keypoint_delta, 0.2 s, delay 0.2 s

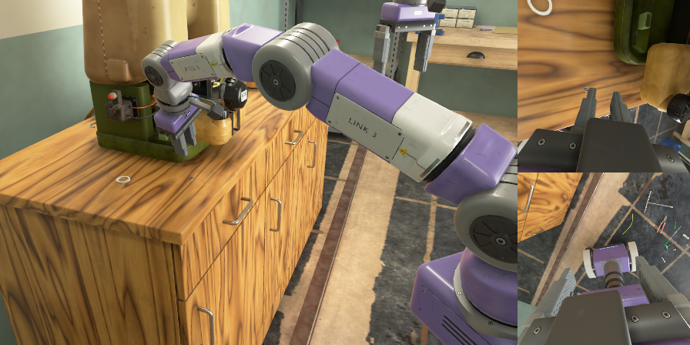R 291 201 895, 0 100 0, 92 0 39, 94. L -160 379 901, 2 89 45, 48 -41 78, 24. Camera 1315, 0 44 90, 100 -1 0

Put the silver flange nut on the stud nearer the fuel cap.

L527512536458537429459506420
